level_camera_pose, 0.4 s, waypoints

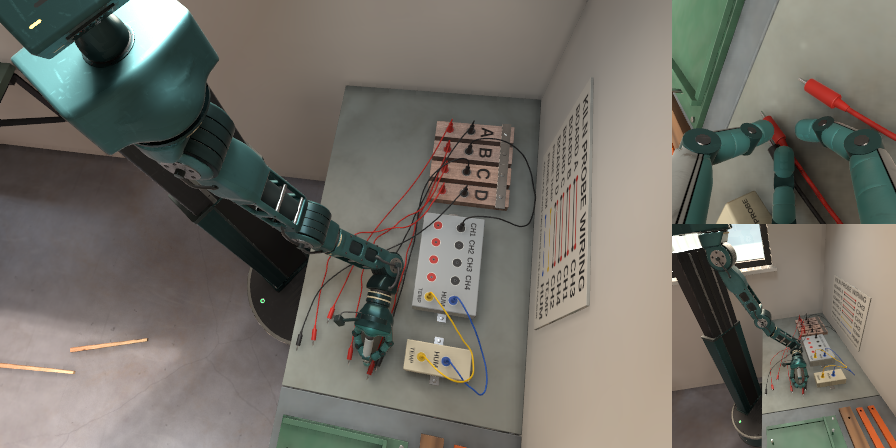R -87 1222 81, -19 69 -70, 19 72 66, 19, tips 0 -19 152, 17 10 153, -13 7 151. Base. Camera 1247, -13 93 34, 99 14 0
R478806270481569430519572566019t500500500i500500500m500500500 B500500500

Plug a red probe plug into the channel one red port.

R474806272481569430519572567025t500501500m493504503
